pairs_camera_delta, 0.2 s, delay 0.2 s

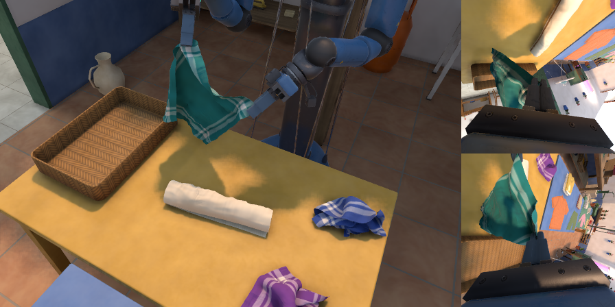R -109 -277 858, -9 100 0, 10 1 -99, 2. L 58 -111 902, -75 63 18, 4 31 -95, 5. Base. Camera 810, 2 -69 -72

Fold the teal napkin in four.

R: position x=-5 y=+4 z=+22 rotation rx=-3.7 ry=+11.4 rz=-3.1 grip=-2 | L: position x=+21 y=-17 z=-20 rotation rx=-5.1 ry=+7.2 rz=-4.3 grip=-5 | base forward=+0 left=+0 turn_left=+0.0
